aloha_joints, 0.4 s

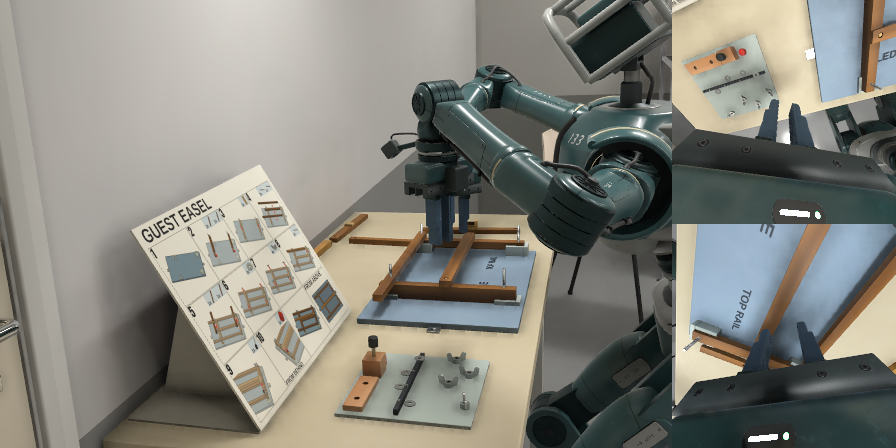R joints 112 28 -104 116 -74 79 -45, 364 -63 874, 0 0 -100, 77 64 0, 36. L joints 111 79 -80 123 -69 113 18, 320 338 976, 0 0 -100, -51 -86 0, 16. Torso joints 256. Base. Camera 111 1533 1323, 29 -92 -26, -96 -29 -6
[1.930, 1.375, -1.400, 2.138, -1.212, 1.967, 0.307, 0.15, 1.956, 0.482, -1.808, 2.021, -1.286, 1.379, -0.788, 0.33, 0.256, 0.000, 0.000, 0.000]

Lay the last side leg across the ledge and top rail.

[1.928, 1.376, -1.401, 2.140, -1.214, 1.965, 0.307, 0.15, 1.930, 0.811, -1.815, 2.110, -1.352, 1.471, -1.487, 0.33, 0.257, 0.000, 0.000, 0.000]
